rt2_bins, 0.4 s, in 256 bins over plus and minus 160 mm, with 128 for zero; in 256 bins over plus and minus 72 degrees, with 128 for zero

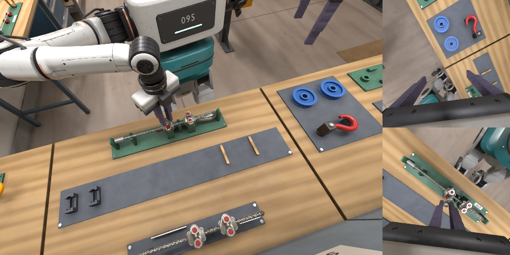R 353 -187 141, 0 -1 -100, -36 93 -1, 18. L 326 327 300, 0 0 -100, 88 -47 0, 128. Base. Camera 683 -216 646, -46 16 -87, 42 91 -5

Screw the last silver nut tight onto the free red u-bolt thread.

0 128 130 120 128 128 129 254 128 128 128 128 128 128 0 128 128 128
